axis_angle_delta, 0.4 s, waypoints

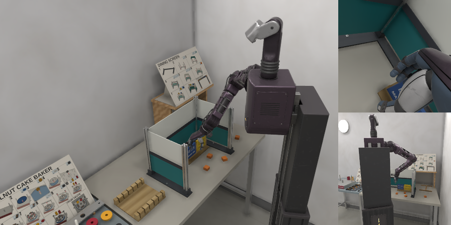R 363 -265 158, -3 5 -100, 100 -6 -3, 41, tips 13 12 104, 18 66 105, 3 66 105, -10 66 102, -23 68 91. Base. Camera 200 1049 1157, 20 -85 -50, -98 -19 -7

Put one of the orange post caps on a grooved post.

position: -5.8 -0.4 -11.4; rotation: -0.14 -0.03 -0.99 25.9; thumb: 0.0 0.0 0.0; middle: 0.0 -0.1 0.0; ring: 0.0 -0.1 0.0; little: -0.1 0.0 0.0
